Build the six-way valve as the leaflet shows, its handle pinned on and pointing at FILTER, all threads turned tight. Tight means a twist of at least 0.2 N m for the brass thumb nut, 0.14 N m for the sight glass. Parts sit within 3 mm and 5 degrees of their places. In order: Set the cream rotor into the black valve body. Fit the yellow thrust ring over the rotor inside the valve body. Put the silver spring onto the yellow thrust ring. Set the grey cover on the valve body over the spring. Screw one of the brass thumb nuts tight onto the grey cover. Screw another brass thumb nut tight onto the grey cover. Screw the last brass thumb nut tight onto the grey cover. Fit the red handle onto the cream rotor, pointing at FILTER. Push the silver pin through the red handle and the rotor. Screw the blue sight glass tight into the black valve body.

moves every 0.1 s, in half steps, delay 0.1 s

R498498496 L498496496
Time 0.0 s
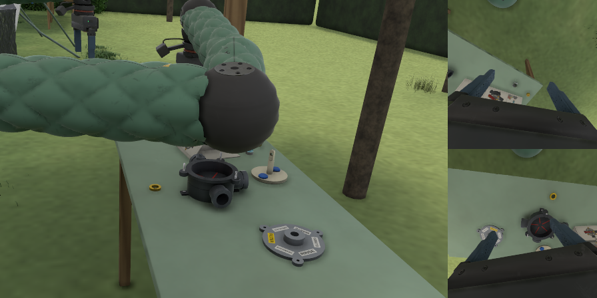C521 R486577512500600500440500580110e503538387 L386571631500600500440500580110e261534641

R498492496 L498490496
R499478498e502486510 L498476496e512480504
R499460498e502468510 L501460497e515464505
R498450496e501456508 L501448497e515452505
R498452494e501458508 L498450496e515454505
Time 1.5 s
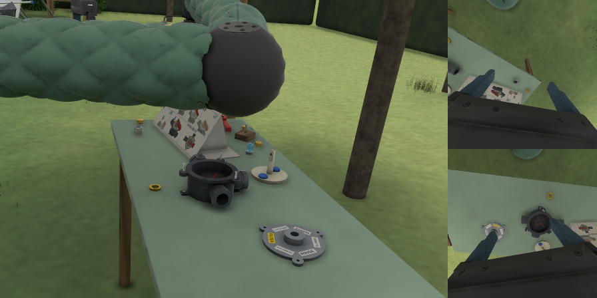C521 R486564512500600500440500580110e503526388 L386558631500600500440500580110e261522642

B511507500
B515509500
B519512500
B523515500
B525516500
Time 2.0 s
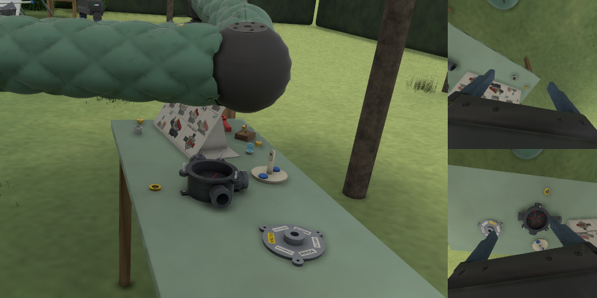C521 R491565521500600500440500580110e506526397 L391559641500600500440500580110e265522651

B528518501
B531520501
B532521500
B535522500
B535523500
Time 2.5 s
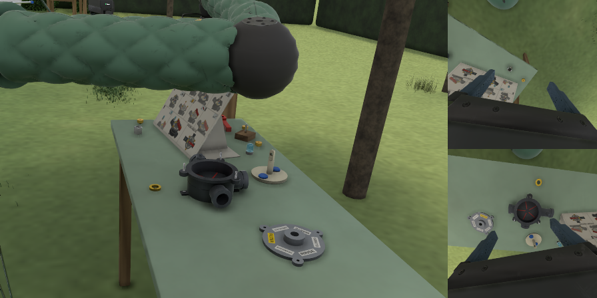C521 R496564540500600500440500580110e513526416 L396559660500600500440500580110e271522669

B536524500
B538524500
B537523501
B537524501
B536524500
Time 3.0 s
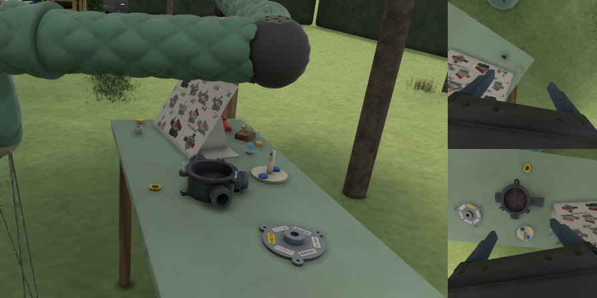C521 R504564561500600500440500580110e521526437 L403559681500600500439500580110e278522690

B535522500
B532521500
B531520500
B527518500
B524515501
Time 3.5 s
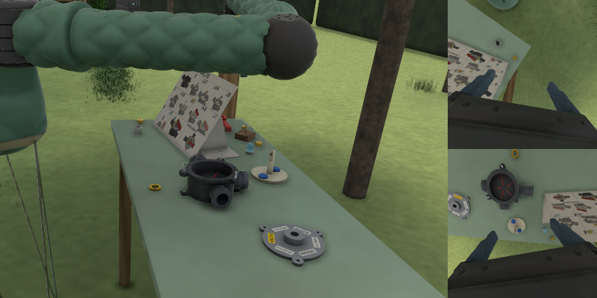C521 R511565580500600500440500580110e527526455 L410559700500600500439500580110e285522709

B522514501
B518512500
B515510500
B511506500
B506504500
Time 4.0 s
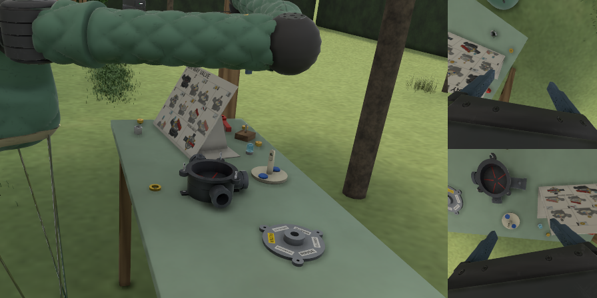C521 R514565590500600499439500580110e531526465 L414559710500600500439500579110e288522719

hold
hold
hold
hold
hold
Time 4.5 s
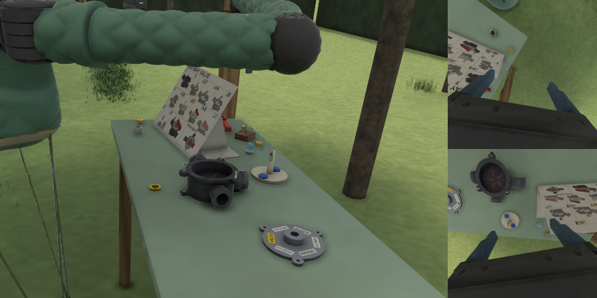C521 R514564590500600500439500580110e531526466 L413558710500600500439500580110e289522719

R512514497500510500460
R525530492500524500460
R543558485500542500460
R557578481502556499460
R565594480502564499460
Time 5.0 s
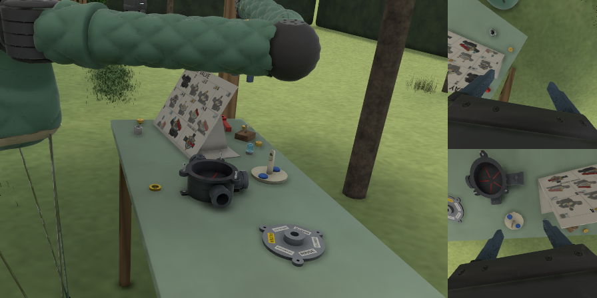C521 R523576589500600500464500593070e531531462 L414559710500600500439500580110e289522719

R569596483500566500470e499536492
R571600484500568500500
R567596484500566500500
R564598483502568499500
R564596483501566497500
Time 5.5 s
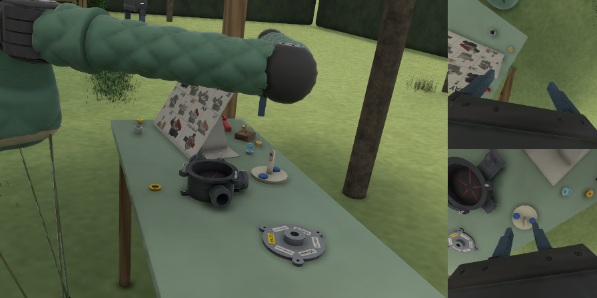C521 R541602585499600500524500597040e530541458 L414559710500600500439500580110e289522719

R557588486501560497500
R543578489500550500500e502530514 L498496496
R523556493500534500500
R509534496499518498500
R502514499501508497500
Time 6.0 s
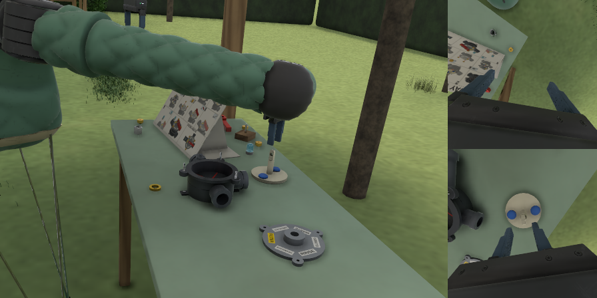C521 R551621583499600500559501580040e529548459 L414559710500600500439500580110e288522719

hold
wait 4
R498496496
hold
hold
R499496498
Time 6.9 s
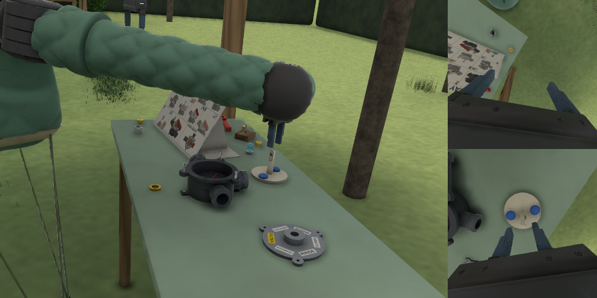C521 R551621583500600500560500580040e529548458 L414559710500600500439500580110e288522719

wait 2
R497508499
R498518501
R496530502
R497534503
R498536501
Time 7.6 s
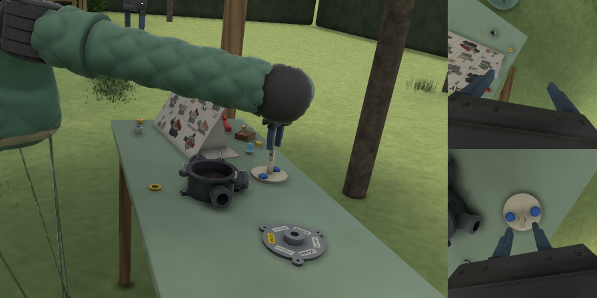C521 R550626583500600500560500580040e529550460 L414559710500600500439500580110e288522719

R499530498
R498522496
R499516498
hold
hold
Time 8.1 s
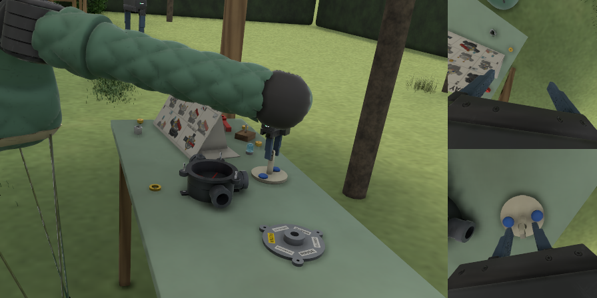C521 R550633584500600500560500580040e529553461 L414559710500600500439500580110e288522719

R499498498500500500460
hold
hold
hold
hold
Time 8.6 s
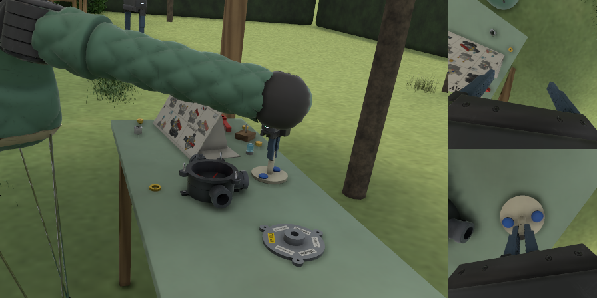C521 R550633584500600500560500580009e529553461 L414559710500600500439500580110e288522719

hold
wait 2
R498480496
R496460495500504500500
R490428491500512500500
R481402484500518500500e501462487
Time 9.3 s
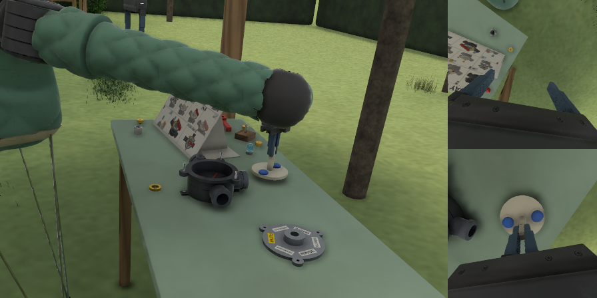C521 R550626583500600500563500577009e529550459 L414559710500600500439500580110e288522719

R463392472500524500500
R446398457501528502500
R427424441501528502500
R411444430500528500500
R405468424500528500500
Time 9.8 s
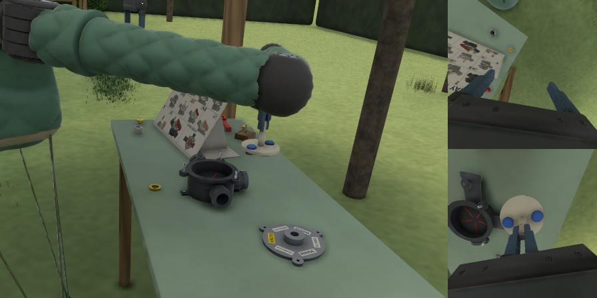C521 R534604571500600500580500560009e525542445 L414559710500600500439500580110e288522719

R399484422500528500500e472492431
R396494419499530503500e470494430
R397498421499528503500e468498437
R408506427500526500500e469502444
R423512438500522500500e473502455
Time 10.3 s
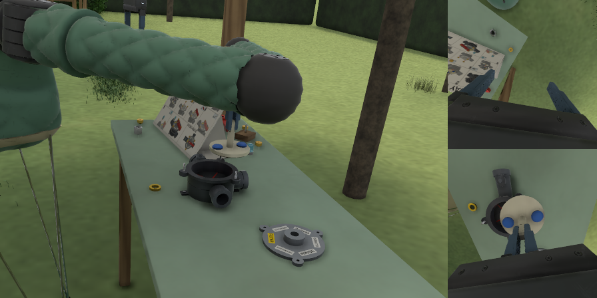C521 R509602552501600500592499539009e516540425 L414558710500600500439500580110e289522719

R449516460499516503500
R472516479
R491510493500502500500
hold
hold
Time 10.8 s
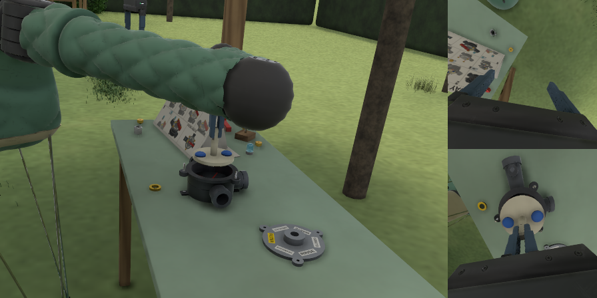C521 R502606546500600500595500532009e513541421 L414559710500600500439500580110e289522720

hold
R497506499500502500500
R497516499
R498528501
R498538501
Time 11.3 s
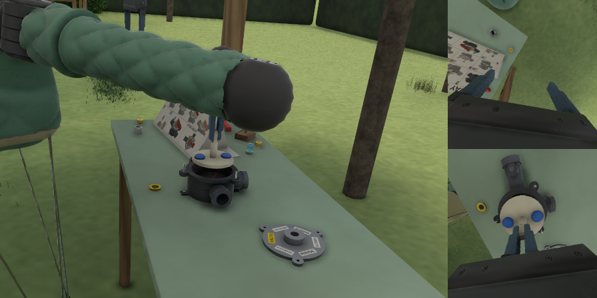C521 R502609546500600500595500531009e513542421 L414558710500600500439500580110e289522720

R497540499
R497536499
R497532499
R497532499
R499526498
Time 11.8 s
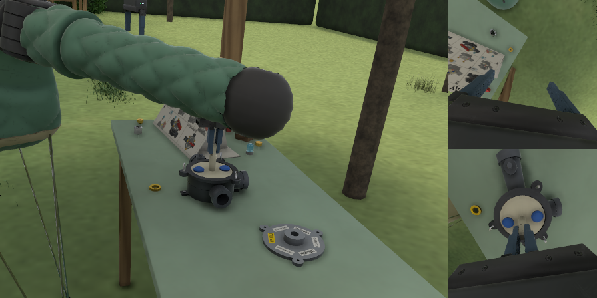C521 R502619547500600500595500531009e514546422 L414559710500600500439500580110e289522720

R499522498
R499512498
R499506498
hold
R497500499
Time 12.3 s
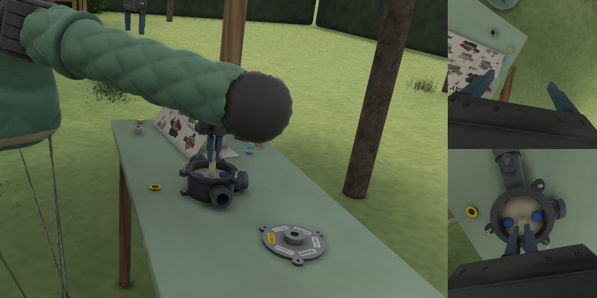C521 R502623547500600500595500531009e514547422 L414559710500600500439500580110e289522720

hold
hold
R499498498
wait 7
R499498498500500500513
hold
hold
hold
hold
